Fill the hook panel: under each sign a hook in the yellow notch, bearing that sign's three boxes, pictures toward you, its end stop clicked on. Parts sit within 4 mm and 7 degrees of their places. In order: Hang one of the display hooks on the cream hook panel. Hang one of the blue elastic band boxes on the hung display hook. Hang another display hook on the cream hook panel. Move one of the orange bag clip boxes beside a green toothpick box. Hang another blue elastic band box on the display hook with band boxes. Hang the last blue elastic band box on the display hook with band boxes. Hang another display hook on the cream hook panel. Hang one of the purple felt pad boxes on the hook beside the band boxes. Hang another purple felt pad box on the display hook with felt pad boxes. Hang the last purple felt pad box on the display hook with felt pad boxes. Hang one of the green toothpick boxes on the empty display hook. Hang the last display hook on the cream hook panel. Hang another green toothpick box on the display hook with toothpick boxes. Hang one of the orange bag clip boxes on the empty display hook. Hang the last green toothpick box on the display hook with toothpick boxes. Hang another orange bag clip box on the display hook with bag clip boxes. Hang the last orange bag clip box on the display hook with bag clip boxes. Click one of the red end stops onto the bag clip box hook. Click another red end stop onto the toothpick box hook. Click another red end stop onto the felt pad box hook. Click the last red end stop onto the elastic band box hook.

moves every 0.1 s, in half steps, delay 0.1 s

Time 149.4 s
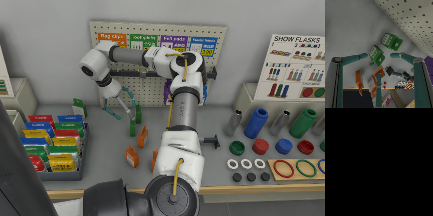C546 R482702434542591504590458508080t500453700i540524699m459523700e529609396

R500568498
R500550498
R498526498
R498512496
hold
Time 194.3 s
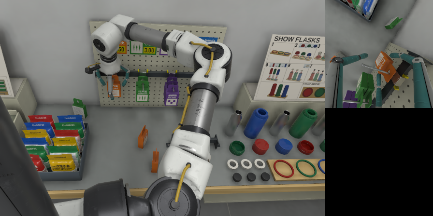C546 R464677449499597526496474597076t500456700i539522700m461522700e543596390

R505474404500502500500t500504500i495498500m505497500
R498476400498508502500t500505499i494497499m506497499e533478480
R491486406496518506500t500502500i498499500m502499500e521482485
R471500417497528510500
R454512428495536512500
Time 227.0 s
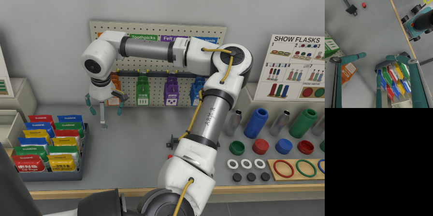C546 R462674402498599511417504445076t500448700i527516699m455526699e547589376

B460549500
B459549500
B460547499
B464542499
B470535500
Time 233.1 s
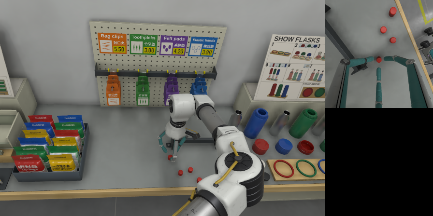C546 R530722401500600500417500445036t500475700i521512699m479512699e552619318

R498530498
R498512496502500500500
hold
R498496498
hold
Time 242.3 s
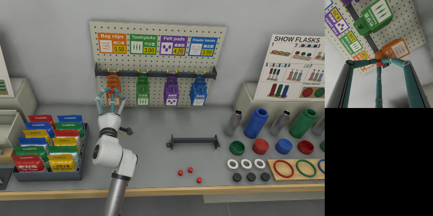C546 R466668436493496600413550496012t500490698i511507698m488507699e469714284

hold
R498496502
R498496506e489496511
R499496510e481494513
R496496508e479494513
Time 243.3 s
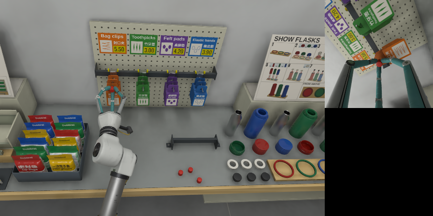C546 R466668437493496600413550496012t500489699i511507698m488507699e466713285

R499498490
hold
R499498490t499519493i471487487
hold
hold
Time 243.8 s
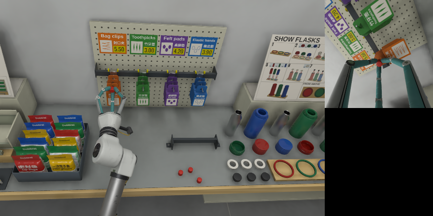C546 R466668436493496600413550496012t500489699i511507698m488507699e466713284

Rt499514495i477490490m525487488
Rt500505499i492496498m509495497
Rt500499500i501500500m499500500
Rt500499500i501501500m499501500
Rt500498499i501501499m499501499
Rt500498499i501501499m499501499
Rt500493500i504502500m496502500
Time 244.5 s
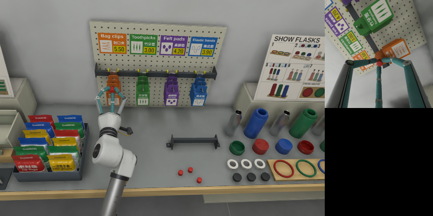C546 R466668436493496600413550496018t500487699i514509699m485509699e466713284

Rt500492501i507503500m495503500
Rt500494501
Ri502500500m498501500
R498498494t500499500
R500498472t500499500i499499501
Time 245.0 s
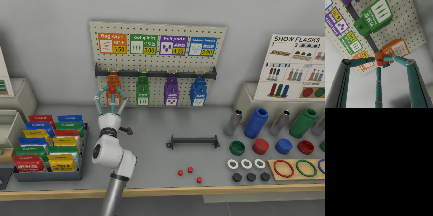C546 R466668436493496600413550496033t500478699i521512699m480512699e466713284

R505498444498500498500
R519504413488500497500
R536510394475500491500e493512440
R556520387461500488500e503510456
R572528388449498485500
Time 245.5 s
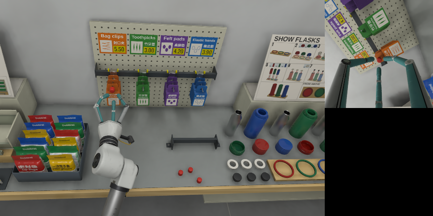C546 R469670424493502600414551493033t500477699i520511700m480512699e463715275

R586540399437496482500
R599548414429496480500
R611556436423494478500
R615560451419492479500
R618560461417488481500e673446614
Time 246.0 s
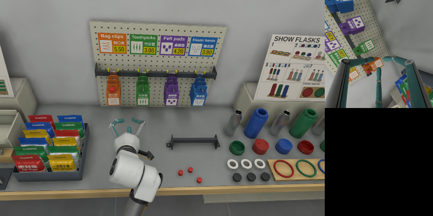C546 R487682403494545589422553468032t500477699i520511700m480512699e475715279

R616560465417488483500e712426592
R618560465417486483500e736404565
R620564467419486485500e733384541
R622566467423486486500e710370524
R620568465427486490500e675368514
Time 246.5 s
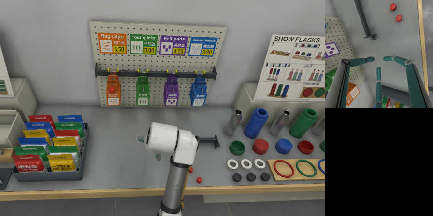C546 R512699393497588548432533434032t500477699i520511700m480512699e518700296

R614566465438488494500e640376504
R606564466448490495500e610388498
R584552471464492496500e580412493
R561536479478494497500e554434493
R533518486e530462494
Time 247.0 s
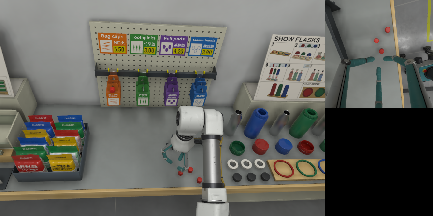C546 R536714384500600505440504420032t500477699i520511700m480512699e547675298

R514506493496500500500
hold
hold
hold
hold
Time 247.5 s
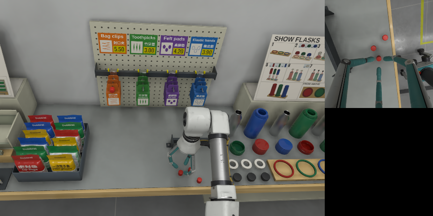C546 R540717382500600500441500420032t500477699i520511700m480512699e551670297

hold
R498496498
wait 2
R498520498500498500500e506496496
R498542500e512492491
R498554500e515488489
R500548498e514486491
R500530498e510488493
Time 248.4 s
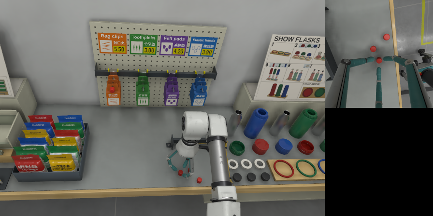C546 R540724383500600500441500419032t500477699i520511700m480512699e552669296

hold
hold
hold
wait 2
Rt500505500i495497500m503498501
hold
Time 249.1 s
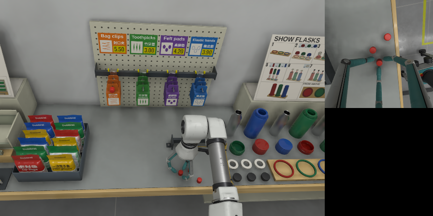C546 R540727383500600500441500419032t500477699i520511700m480512699e554668295

Rt500505500i495497500m504498500
Rt500505500i495497500m505497500
Rt500505500i495497500m505497500
Rt500505500i495497500m505497500
Rt500504499i494497498m506496498
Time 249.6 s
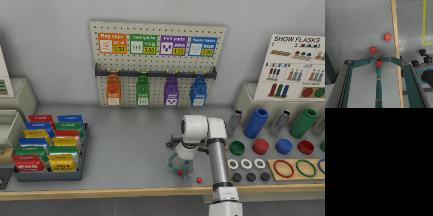C546 R540727383500600500441500419017t500485700i513507700m486508700e554668295

Rt500513495i482490492m518490492
Rt500522491i472484486m528484486
Rt500524490i469483484m531482484
R498482498e506488504
R498454498t500521491e520460507
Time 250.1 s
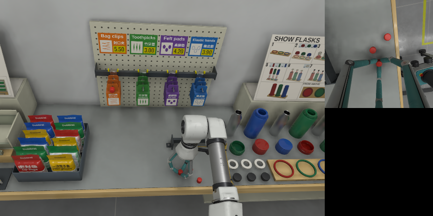C546 R540727383500600500441500419012t500489698i511505699m488508699e554668295

R494418502508500502500m530481484e538432498
R486386507524500503500e549424477
R477368511542500504500e553436447
R465362514560500505500e548460423
R447370523572500506500e527508416
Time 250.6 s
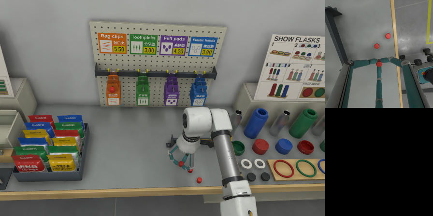C546 R539711385499599511441509420012t500489698i511505699m488508699e561656292

R430384530583500507500i469485484m529480485e501560416
R416406539589500507500
R406426545591500507500e446640425
R399442550593502507500e418656433
R391452558593502509500
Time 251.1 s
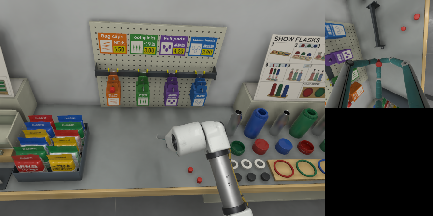C546 R524687396496576564440550437012t500489698i510505699m487507699e561667275

R394456572593502507500
R405456590591500507500i470485485m531482484
R418460605582500505500e366612506
R434466614570500504500e360596536
R450474607554500503500e373570553
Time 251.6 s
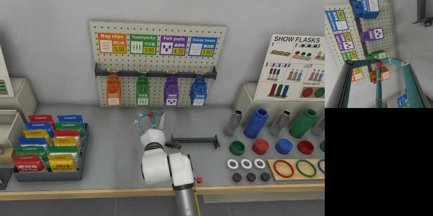C546 R504673415494522597436574479012t500489698i510506699m487508699e537697269

R469484588534500502500e405542556
R483492559e445518545
R494496530e475506525
hold
hold
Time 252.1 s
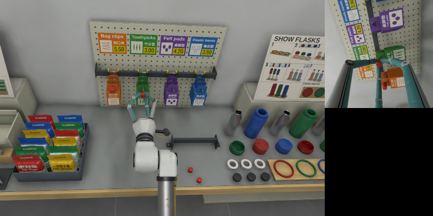C546 R497668432494497600435576498012t500489698i510506699m487508699e518707279

Rt500520492i469486485
hold
hold
R496498502
R496498508500498498500e501496510
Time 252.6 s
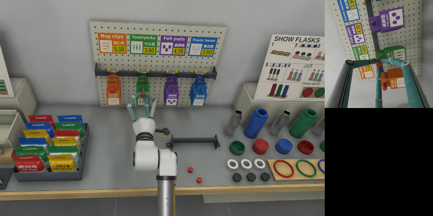C546 R497668433494497600435576498012t500489698i510506699m487508699e517707279

R497498512e497498514
R497498514e493500514
R497496512e495498514
R497494510e499496512
R497494510e503494512
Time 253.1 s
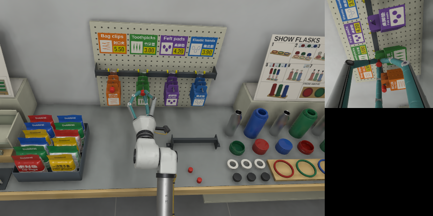C546 R497669436493497600436577497012t500489698i510506699m487507699e515707282

R498496508e505494510
R498496506t500519493m532482484e506496508
Re506496504
hold
hold
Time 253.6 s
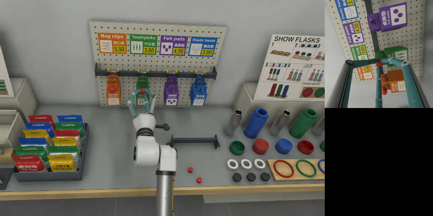C546 R497669438493497600436577497012t500489698i510506699m487508699e515707284

hold
R498496502
R496496506
R497496510
R496496508
hold
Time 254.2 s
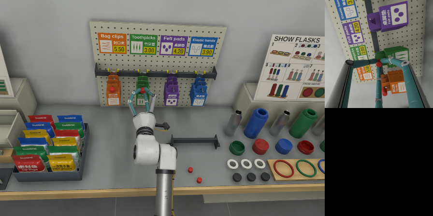C546 R497669439493497600436577497012t500489698i510506699m487508699e515706285

Ri469486485m533482483
R498498500
R498498496
R498498492
R497496490
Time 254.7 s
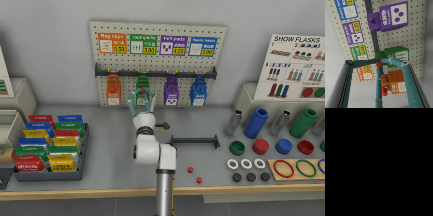C546 R497669439493497600436577497012t500489698i510506699m487508699e515706285

R499496490
hold
hold
R497496490t499514495i476490490m525486488
Rt500505498i492496497m509495497
Rt500499500i501500500m499500500
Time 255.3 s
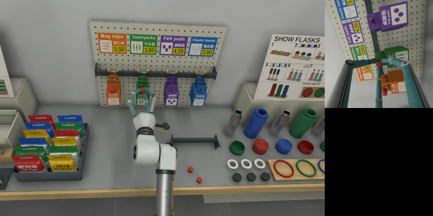C546 R497669439493497600436577497013t500488698i510506699m487508699e515706284

Rt500499500i501501500m499501500
Rt500499500i501501500m499501500
Rt500499499i501501499m499501499
Rt500494500i505503499m496502499
Rt500492501i507504500m495502500
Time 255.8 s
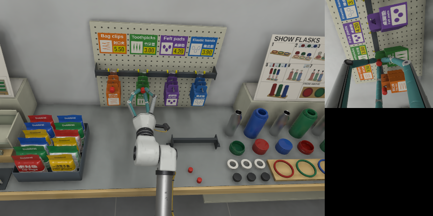C546 R497668438493497600436577498019t500485698i514508699m485509699e515707284

hold
hold
R500496494
R500498472
R505498444498500500500e515508453
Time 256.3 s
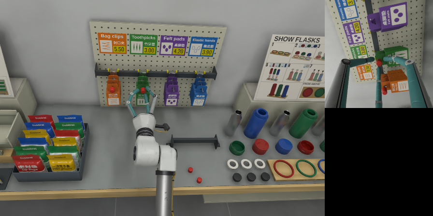C546 R497668437493497600436577498032t500478699i520512699m480511700e515707284

R517506409486500499500e522510431
R530512388470500498500t500499500e536502426
R547522379450500495500e557486439
R559532380434500494500e582464467
R572544398422500494500e604440502
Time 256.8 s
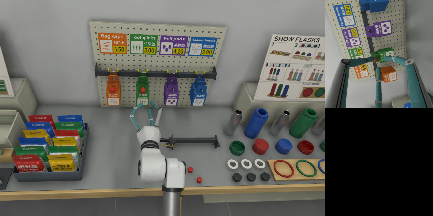C546 R503673418493516598437576483033t500477699i520512699m480511700e519708271

R581556417413500493500
R589562441409500493500
R594566455407500493500
R596570464407500493500
R596572466409500493500
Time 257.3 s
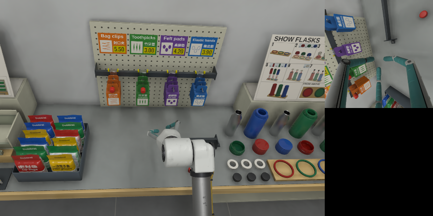C546 R521690401495571571440554441033t500477699i520512699m480511700e541692277

R598576466411500493500e571374580
R600580464413500493500e566364570
R600578462423500492500e555372559
R596574462438502494500e527410551
R576558470456502497500
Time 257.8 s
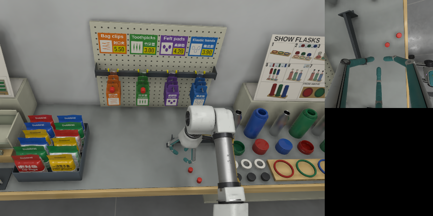C546 R542709391499599516442512420033t500477699i520512699m480511700e555666293

R551542479474502497500
R525522487488500499500
hold
hold
hold
